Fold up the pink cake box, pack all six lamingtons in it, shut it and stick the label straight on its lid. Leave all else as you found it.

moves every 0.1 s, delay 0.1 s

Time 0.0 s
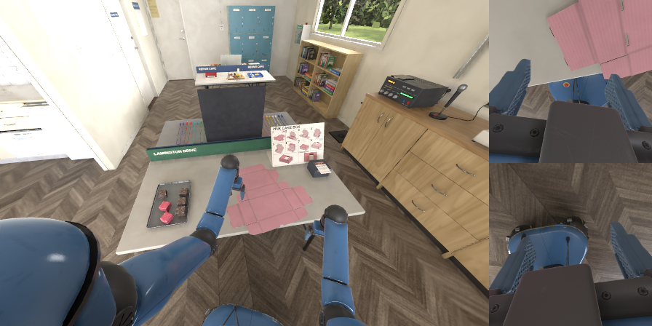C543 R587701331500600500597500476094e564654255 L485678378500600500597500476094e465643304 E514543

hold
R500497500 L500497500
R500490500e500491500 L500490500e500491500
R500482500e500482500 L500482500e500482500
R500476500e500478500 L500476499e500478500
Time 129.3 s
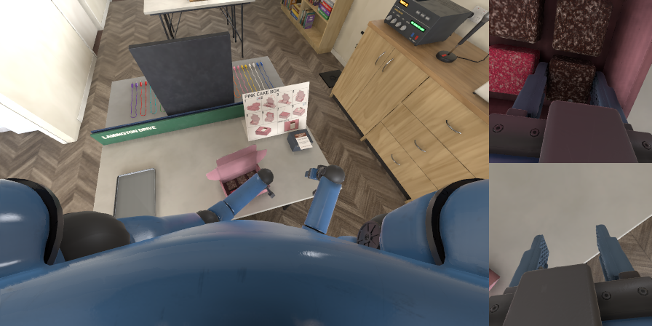C563 R590698332509593536597500476061e550652239 L518726330491598519591500542054e467648266 E500563

L499458499
L493453496501503500500
L485457492502506500500
L474468485503510500500
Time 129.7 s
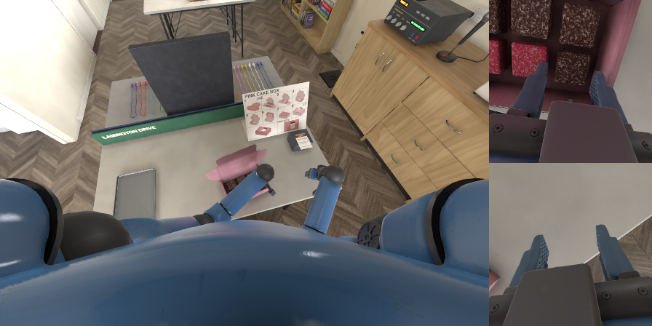C563 R590698332509593536597500476061e550652239 L517712329491598520591500541054e463649263 E500563

L465481479503514501503
L461490477504516501500
L460493477504517501500
L459494476504517501500
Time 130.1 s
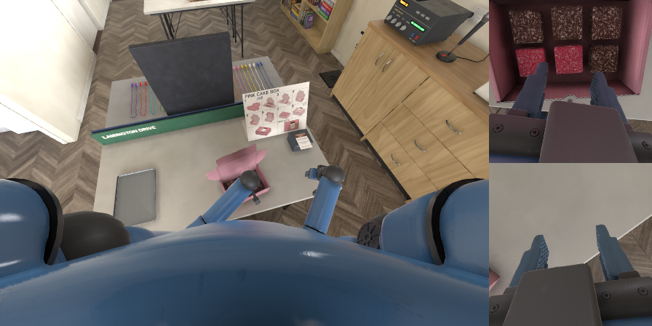C563 R590698332509593536597500476061e550652239 L501702320497596527598498519054e449652250 E500563

L460494476505516501500
L461494476505516501500
L461494477504516501500
L461494477504516501500
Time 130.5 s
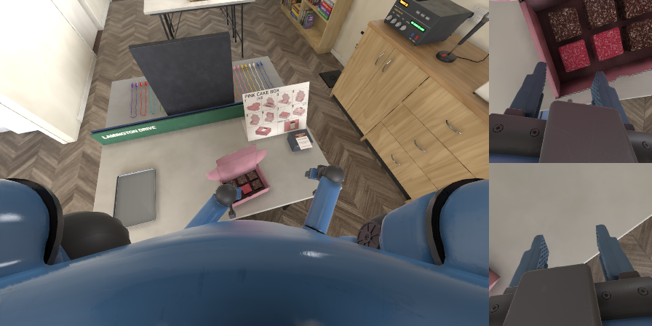C563 R590698332509593536597500476061e550652239 L486699311502594533600499496057e433650231 E500563

L464495478504515501503
L478497486503510501500
L493499496
L500500500500500500500
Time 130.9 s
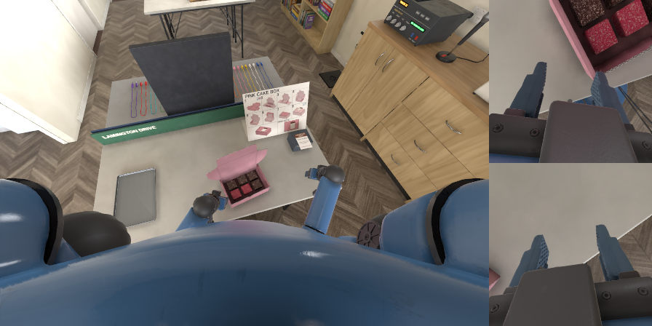C563 R590698332509593537597500476061e551652239 L471697303509592537597500475060e426642212 E500563

hold
hold
hold
hold
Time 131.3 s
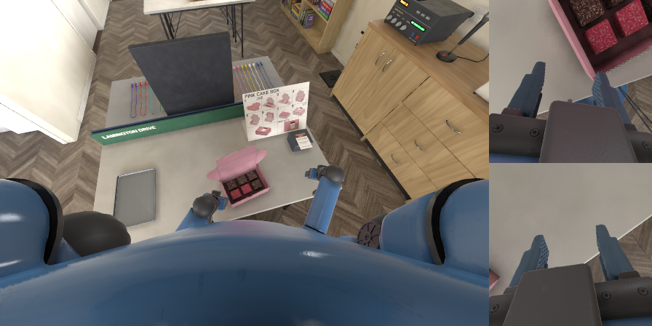C563 R590698332509593536597500476061e550652239 L471697302509593537597500476060e426642211 E500563

hold
R500495500e500495500 L500495500e500495500
R500486500e500486500 L500487501e500487500
R500480500e500480500 L500480500e500481500
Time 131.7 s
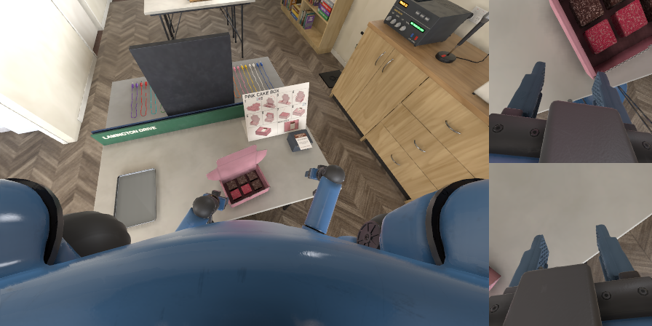C563 R590698332509593536597500476061e550653239 L471697302509593537597500476060e426643212 E500563

R500478500e500479500 L500477500e500479500
R500479500e500479500 L500479500e500479500
R500484500e500482500 L500485500e500482500
L500493500
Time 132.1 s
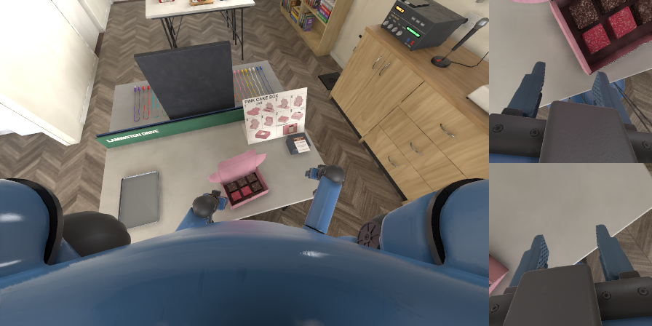C563 R590698332509593537597500476061e551653239 L471697303509593537597500476060e426643212 E500563

hold
L500500500
hold
hold
B500498503
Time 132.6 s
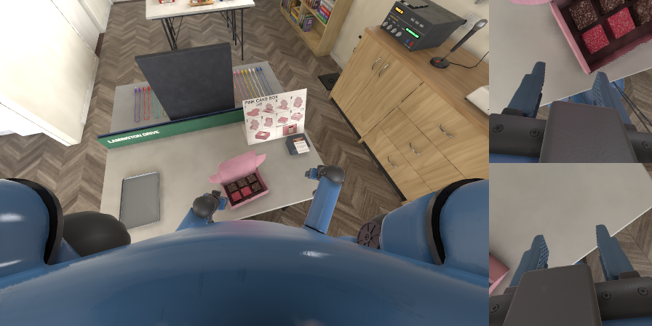C563 R590698332509593536597500476061e550652239 L471697302509593537597500476060e426642212 E500563

B499491512
B497482524
B495473536
B494465545
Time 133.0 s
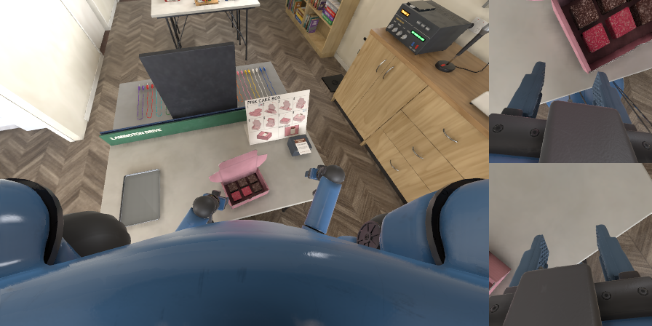C563 R591698332509593536597499476061e552652238 L472697302509593537597500476060e428642211 E500563

B493459553
B493456558
B493455561
B493456560
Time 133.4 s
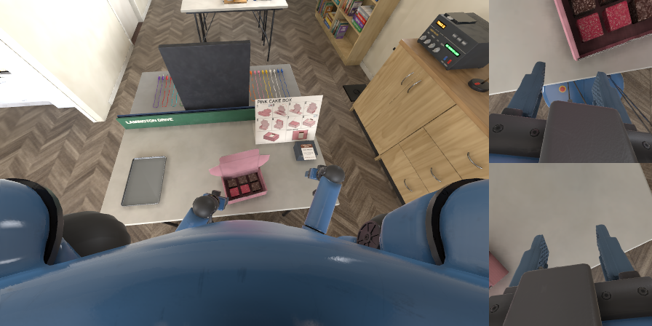C563 R590698332509593537597500476061e550652240 L471697303509593537597500476060e425642212 E500563

B494459556
B495463551
B495469543
B495476532
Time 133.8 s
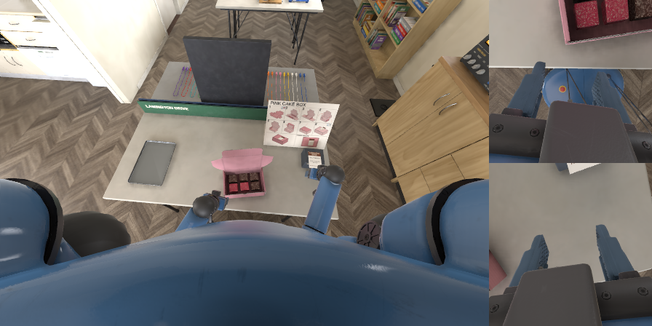C563 R590698332509593536597500476061e550652239 L471697302509593537597500476060e425642212 E500563

B497485520
hold
hold
hold
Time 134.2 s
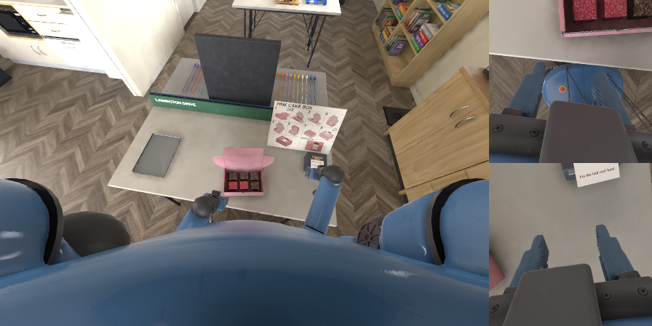C563 R590698332509593537597500476061e549652240 L470697303509593537597501476060e424642212 E500563

hold
hold
hold
R480505495498498501533 L506490512497499494460 B500500500
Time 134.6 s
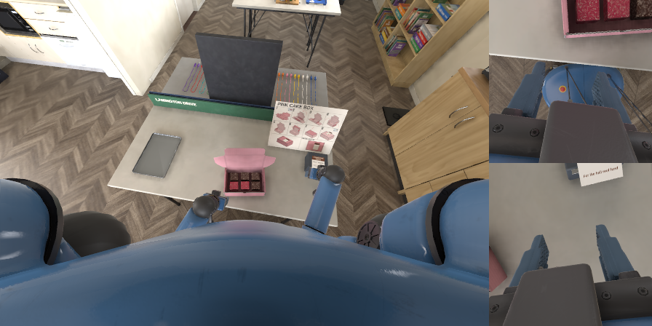C563 R591698332509593536597500476061e551652239 L472697302509593537597500476060e427642211 E500563

R456508491497496500500 L509481526493498488460
R447509489497496500500 L508478532492498485460
R448509490496496501500 L508478531492498485500
R449510489496495501500 L509477531493498486460
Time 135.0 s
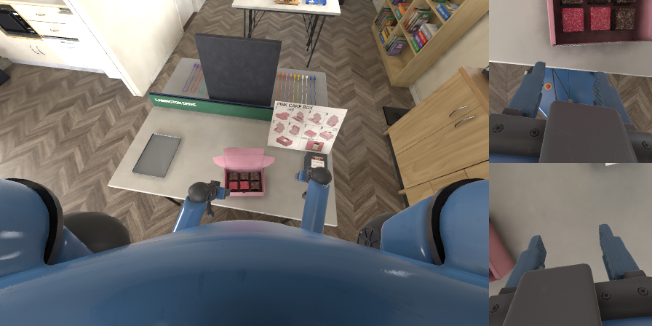C563 R575701329507594534598499480075e550651232 L474691311522593529596484479055e437647219 E500563

R449510489496495501500 L510477531493498486460
R450510489496496501500 L511477530492498485500
R450510489496496501500 L510476530492498485500
R449510489496495502500 L509476530492497486500
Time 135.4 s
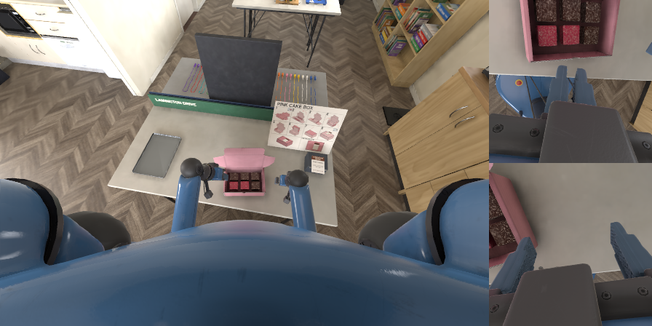C563 R555705325505596529599499486094e556650228 L478682323539589521592464484011e445652237 E500563

R448509489496495502500 L509476530493497486500
R448509489496495501500 L509476532493498486500
R449510490496496501500 L511477534493498486500
R450512490496496502500 L514482537494498488500
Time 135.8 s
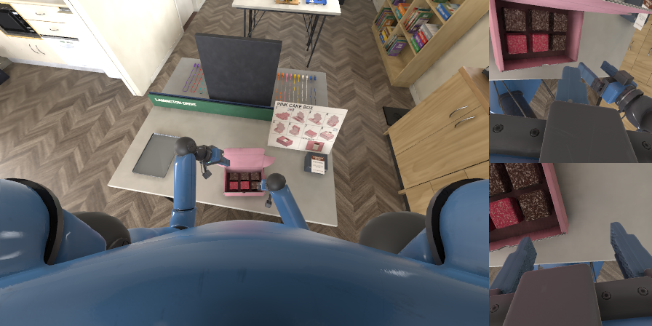C563 R533709320503597524600499493094e561651233 L482671337558581513582443493000e447652257 E500563

R452513493496496502500 L516488538495499491500
R466518500497497501500 L516494534497499495500
R480521507498498501500 L514499527
R491513506 L508501514
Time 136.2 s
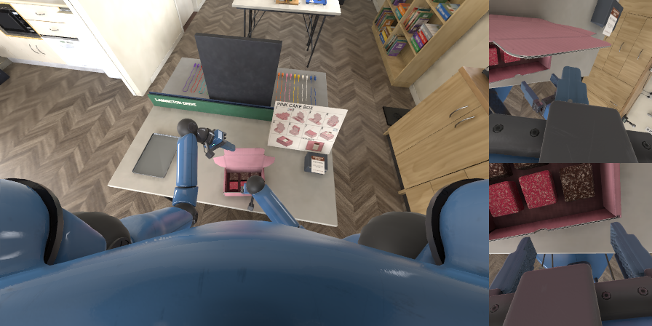C563 R511716317501598518600499500094e558652242 L490664355570571507571430501000e447648275 E500563

R498503502 L503500503501500500500
hold
hold
hold
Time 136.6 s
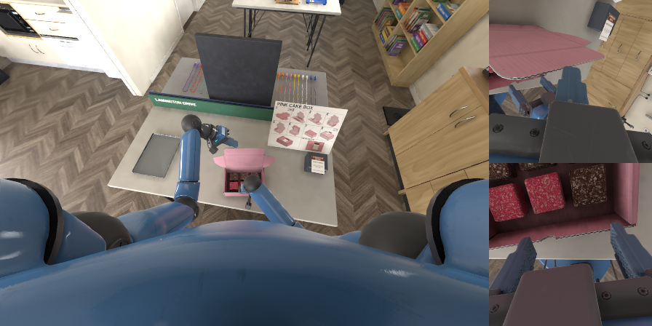C563 R509719318500599517600500500094e556652244 L492665358570571507571430500000e448647278 E500563

hold
hold
hold
hold
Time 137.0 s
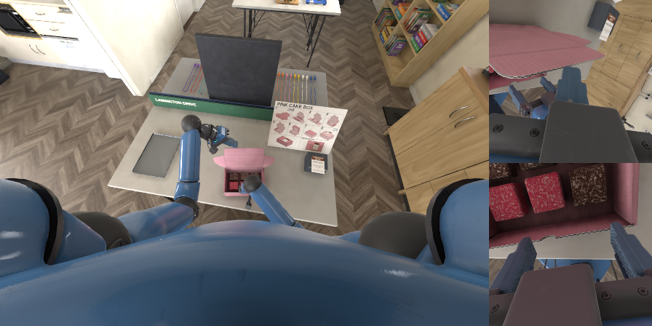C563 R509719318500599517600500500094e556652244 L492665358570571507571430500000e448647278 E500563

L500500499
R500500500
hold
R501504501 L500504500
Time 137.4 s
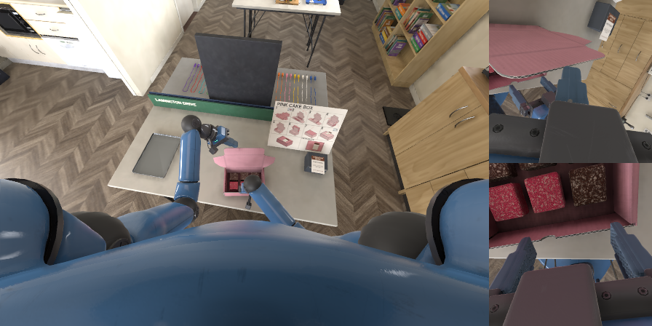C563 R509719318500598517600500500094e556652245 L492665358570571507571430500000e448647278 E500563

R501513500 L500512500
R501517500 L501515499
R500515500 L501512497
R500510499 L500508497
